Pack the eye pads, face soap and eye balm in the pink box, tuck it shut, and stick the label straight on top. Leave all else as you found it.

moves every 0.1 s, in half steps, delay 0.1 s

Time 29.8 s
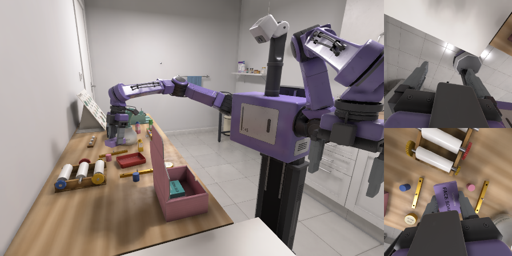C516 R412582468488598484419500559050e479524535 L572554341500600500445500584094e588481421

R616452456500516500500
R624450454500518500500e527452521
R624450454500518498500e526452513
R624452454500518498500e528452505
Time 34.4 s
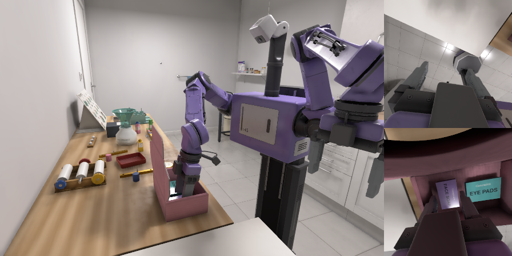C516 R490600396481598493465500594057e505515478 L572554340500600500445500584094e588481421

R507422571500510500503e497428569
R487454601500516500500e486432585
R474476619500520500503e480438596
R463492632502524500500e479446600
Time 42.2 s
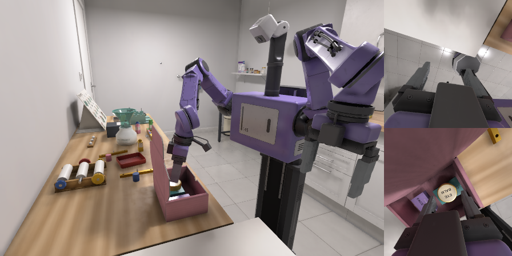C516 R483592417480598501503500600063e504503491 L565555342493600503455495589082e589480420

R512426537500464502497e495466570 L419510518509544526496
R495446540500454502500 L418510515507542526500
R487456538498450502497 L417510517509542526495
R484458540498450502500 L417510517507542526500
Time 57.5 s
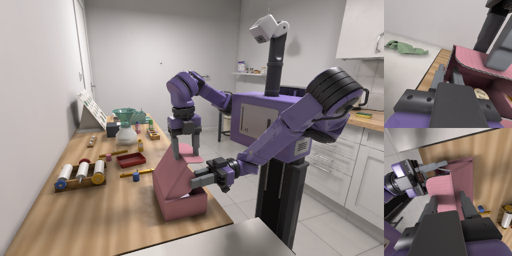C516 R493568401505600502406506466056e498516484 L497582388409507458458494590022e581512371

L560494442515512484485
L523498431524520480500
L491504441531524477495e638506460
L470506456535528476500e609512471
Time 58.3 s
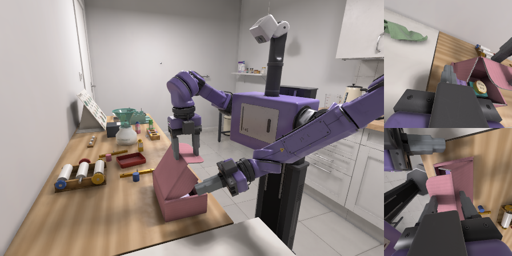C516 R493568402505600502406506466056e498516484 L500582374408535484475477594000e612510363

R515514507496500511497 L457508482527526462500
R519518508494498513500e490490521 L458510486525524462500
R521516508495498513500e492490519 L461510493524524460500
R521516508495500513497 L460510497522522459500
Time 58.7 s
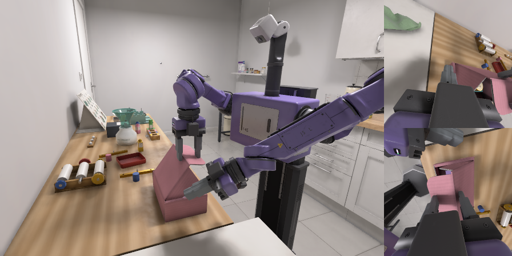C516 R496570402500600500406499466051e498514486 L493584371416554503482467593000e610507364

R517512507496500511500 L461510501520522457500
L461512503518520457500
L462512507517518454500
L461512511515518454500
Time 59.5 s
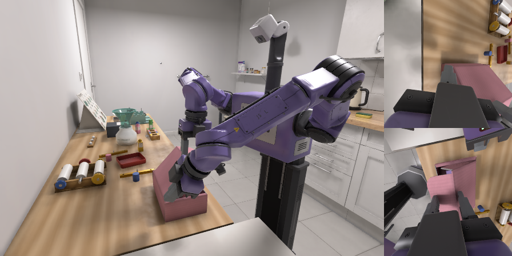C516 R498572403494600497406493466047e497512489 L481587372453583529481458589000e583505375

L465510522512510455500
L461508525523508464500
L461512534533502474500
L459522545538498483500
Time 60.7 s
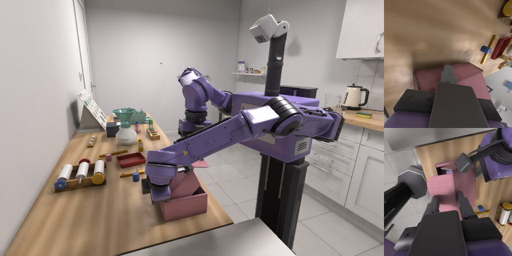C516 R498572403494600497406493466048e497513489 L469601392480582554472443577000e557531385

hold
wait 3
R498508500495500513500
R496516497491500525500
R494524497488500534500
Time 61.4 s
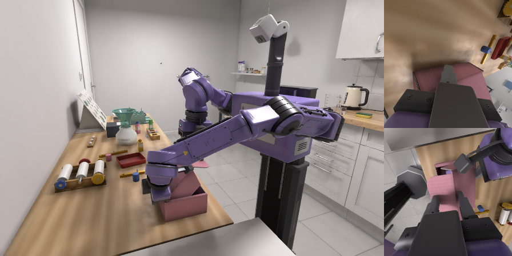C516 R498572403491600497406491466048e497512489 L469601393480582554472443577000e557531385

R492526497488500532500
R489530496491500525500
R483532495493500515500
R479534494500500502500
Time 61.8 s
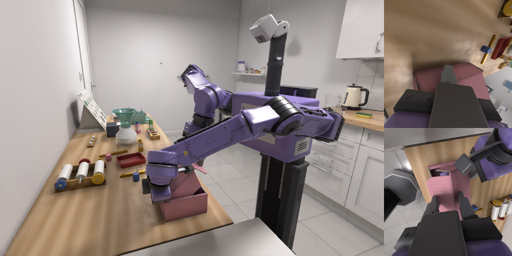C516 R497576403475597491409474467048e499509490 L469601393480582554472443577000e557531385

R477532492503500494500
R485532495500500498500e489524494
R494532499496500509500e496510497
R504534503492500519500e502498500
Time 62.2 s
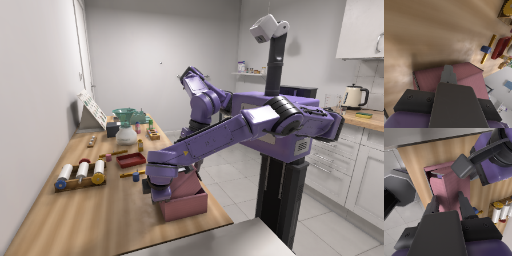C516 R495581402476597491409475467048e498512489 L469601393480582554472443577000e557531385

R509536504491500525500
R509536504492500523500
R511534504
R511528504500500498500
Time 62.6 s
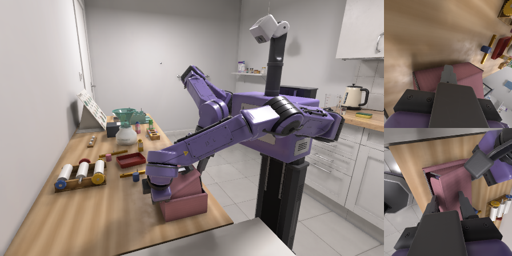C516 R496586402464593487413462468049e499511489 L469601393480582554472443577000e557531385

R511524504508500479500
R509520504513500464500
R509516504516500456505
R511518504517500454500e472550495
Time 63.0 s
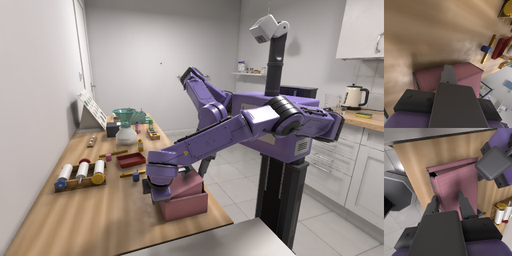C516 R498589403473596490410471467049e498512488 L469601393480582554472443577000e557531385

R515518507516500458510e477548494
R519524508512498468500
R519526508
R515528505
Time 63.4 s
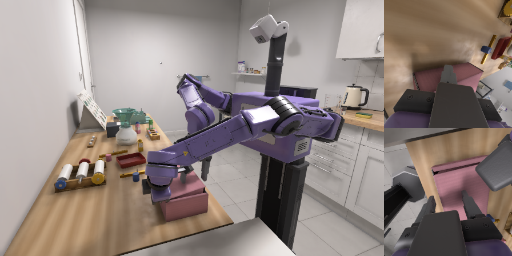C516 R500592404493600498406493466065e494519487 L469601393480582554472443577000e557531385

R511524504500500498500
R506518501
hold
hold
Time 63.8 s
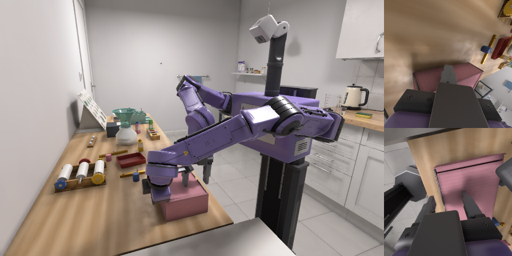C516 R501595404495600498406494466065e494521487 L469601393480582554472443577000e557531385

hold
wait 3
R500468502 L502470478
R496434511500500500497 L506442458500502502500
R478422543499498504500e488456553 L512418445497508506500
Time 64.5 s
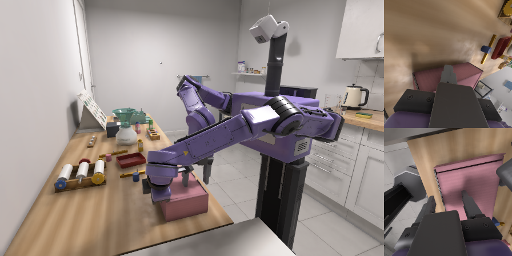C516 R501595405494600498406494466065e494520487 L469601392481582554472443577000e557531385

R459436580498498510497e472456586 L519416453492518511510
R440464613497496514500e459464612 L524434470489528516506
R429482629497496518497e460470627 L525454488486536520500
R427490633499494518500e465478634 L525472498484540521505
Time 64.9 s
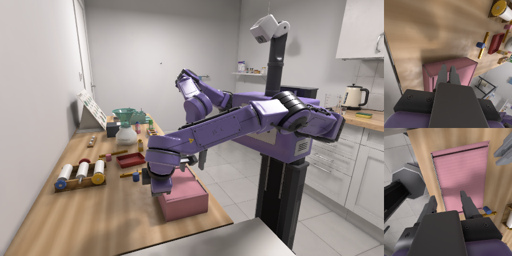C516 R496584414490599497407490465059e491514497 L471588384480583553480444580001e560526383

R427492633499494518497e473486637 L526476503484542521506
R429492633499494518500e478496638 L526478505484542521500
R429492633499496518496e486504642 L526478505484542521500
R426494635499496518500e493514645 L525478507484540521500
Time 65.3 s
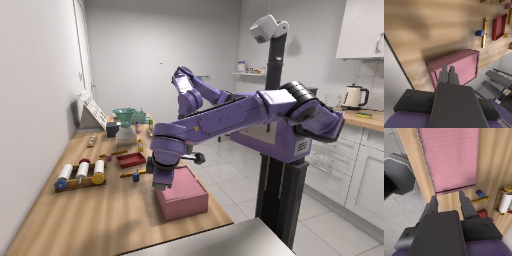C516 R485582434481598495410480462053e486511519 L475584384482585550505450587006e564520381

R426492635498496520497e502526645 L526478505483540523503
R426492635498494520500e509538648 L526478505483540523500
R429492633498496520497e517550648 L526478505483542523500
R427492633499496518500e526564645 L524478504484542521500
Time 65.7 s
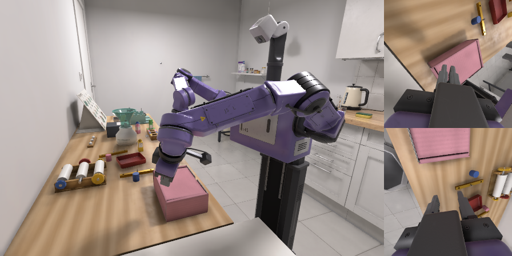C516 R473581455472596492413471460046e485514542 L479581385482587546530460587008e569514380

R427494633499496518497e535578641 L524478504484542521503
R426494635499496518500e546592637 L524478504484540521500
R429492633498494520497e556606628 L524478504484540521500
R430492636500496520500e565620620 L526476505484540521500
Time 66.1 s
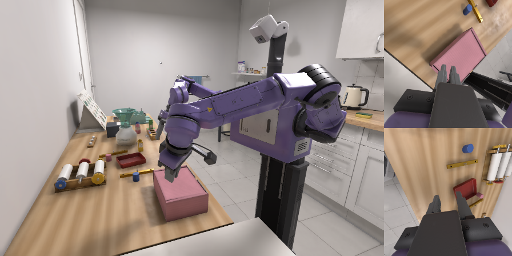C516 R462580475463592490417462458040e490525565 L483577386481588543553473580011e574510379

R434492636500496520500 L526478505486542522503
R435492641500496520500 L526478505485542524500
R441492642498496520497 L524478504486540522500
R447492645498496520500 L522478504486536520500
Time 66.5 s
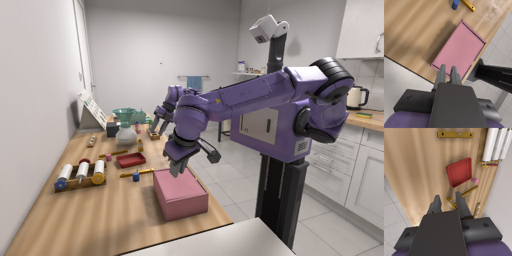C516 R451578496454588487423453457037e501545583 L487574387479589540572486568014e579506377

R453490646498496520500 L518482503487530516500
R459492647501496518500 L512488502492520511500
R461492647501496518500
R462494648499496518500e589608494
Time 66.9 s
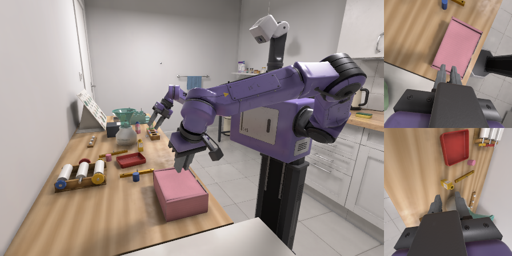C516 R444577518445582484430445455034e517566591 L490571387477590537584499555014e584504375

R458494649498496520500e576598484
R455496646498496520500e559584476
R449498643498496520500
R442500640498496520500e533538486
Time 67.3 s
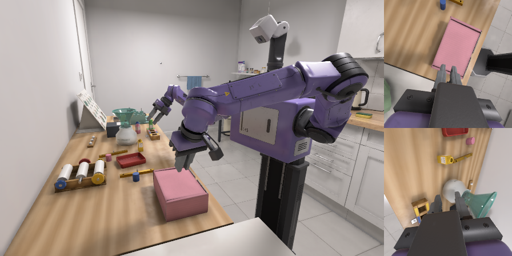C516 R437575541438576481437437454034e529581589 L490571387477590537585500553014e584504375

R436502637498496520500e518524489
R429504633498496520500e508506499
R425506632498496522500e497494504
R421506630498496522500
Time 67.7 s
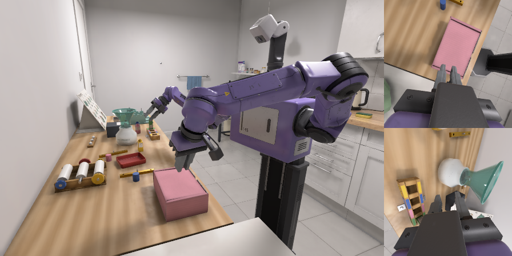C516 R428576562431569478445430453034e533586587 L490571387477590537585500553014e584504375

R419506629498496522500e478476508
R419504627498496522500
R417504627498496522500e458462508
R411512618496496520500e450452509
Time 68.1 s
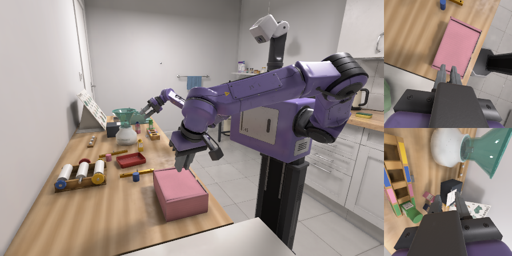C516 R415577582425561475455424453034e530583588 L490571387477590537585500553014e584504375

R407524605497496518500e441438509
R411536575e444436506
R422540547501500508500e451438503
R447530523e467456502
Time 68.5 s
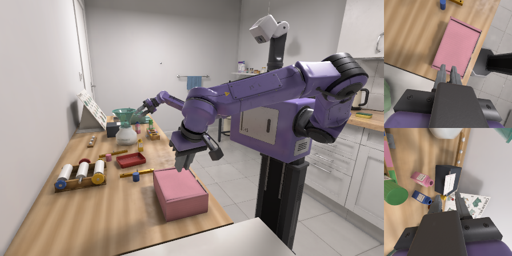C516 R401580599420553471464419454034e522575589 L490571387477590537585500553014e584504375

hold
hold
hold
hold
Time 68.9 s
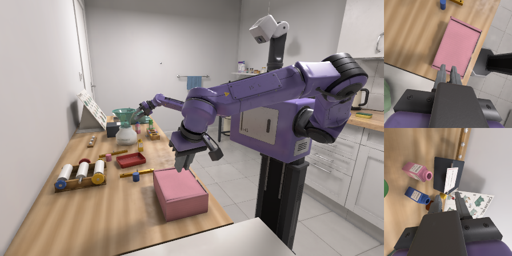C516 R395584602419551471465419453034e517570590 L490571387477590537585500553014e584504375

hold
hold
R483512495
R467522490
R454530487500498500500e461464489
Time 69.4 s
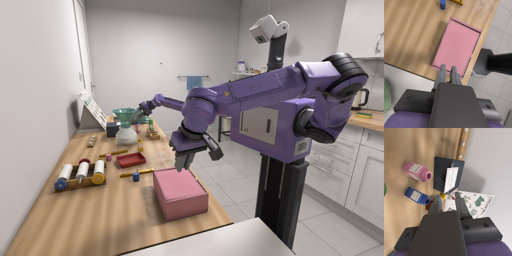C516 R394585602419551472465419453034e517569590 L490571387477590537585500553014e584504375

R452532487e460460486
R457528488e464460487
R467520492e468466488
R478512496e479478490
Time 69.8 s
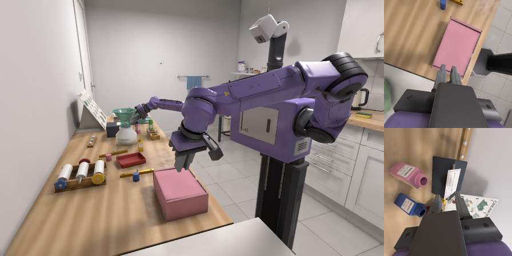C516 R386589599419551471465419453034e511564588 L490571387477590537585500553014e584504375

R488504498500502500480e491484496
R492494497e496488499
R495486493500500500500e498486502
R495484493
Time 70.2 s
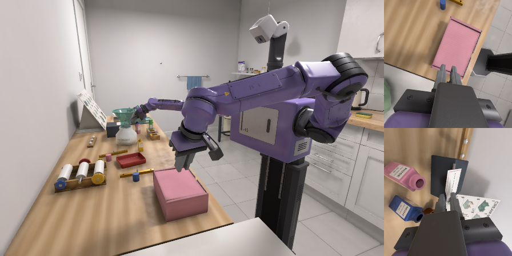C516 R384590599419551472465419453014e508561587 L490571387477590537585500553014e584504375

hold
hold
R500498500500500500486
hold
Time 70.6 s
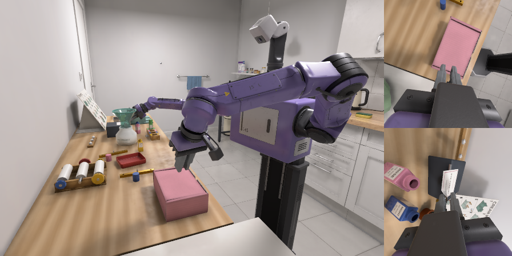C516 R384588598419551471465419453012e508559587 L490571387477590537585500553014e584504375

hold
hold
R498500498
hold
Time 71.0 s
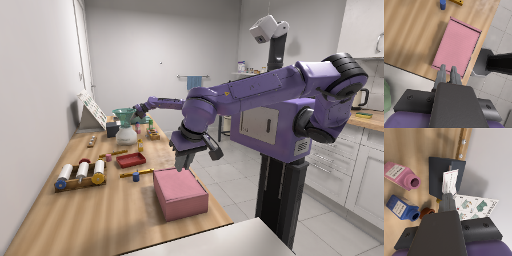C516 R384588599419552471465419453000e508559587 L490571387477590537585500553014e584504375

hold
hold
R498496498
R498492498
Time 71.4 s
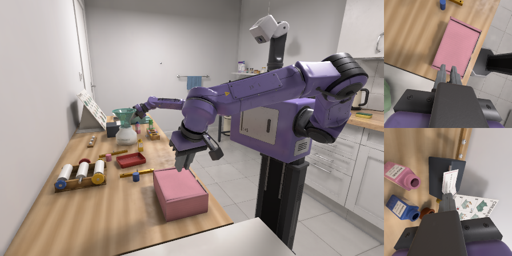C516 R384588599419552471465419453000e508559587 L490571387477590537585500553014e584504375

R498490498
R498488498
hold
hold
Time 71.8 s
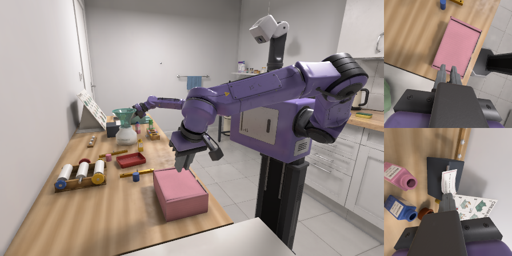C516 R384587598419551471465419453000e508559587 L490571387477590537585500553014e585504375

hold
hold
R513468496
R530440493500500502500
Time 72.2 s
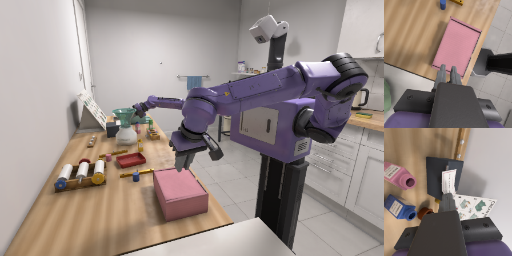C516 R384587598419551471465419453000e508559587 L490571387477590537585500553014e584504375

R565422488499498504500
R598426486
R623438474499498504500
R634452460499500504500
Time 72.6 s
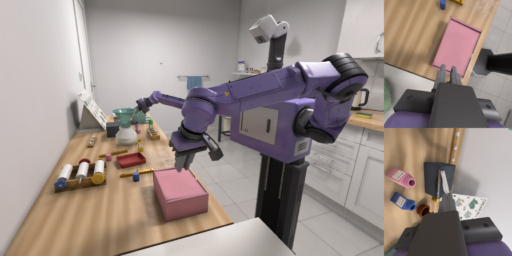C516 R393576595419550470467418453000e515564590 L490571387477590537585499553014e584504375

R631466439499498504500e618568512
R628478422499498504500e613562503
R624486413e609556494
R621492406498496502500e606548489
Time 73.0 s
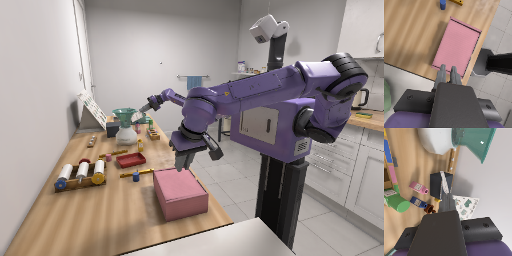C516 R414571587418548470469417453000e534575593 L490571387477590537585500553014e584504375

R616494401498496502500e600540486
R609494394497496504500e593532483
R595494381e581524482
R579496370497496504500e562516485
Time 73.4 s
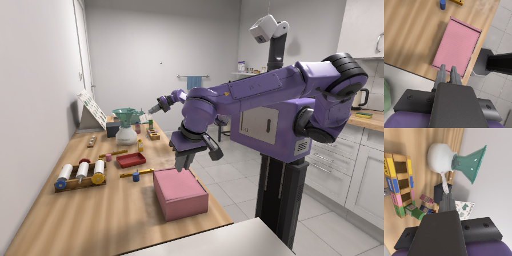C516 R432569572417546469471416454000e550582591 L490571387477590537585499553014e584504375

R556496360e534508492
R536500352498496502500e504500499
R510500349498496502500e470490509
R490500348498496502500e436482515
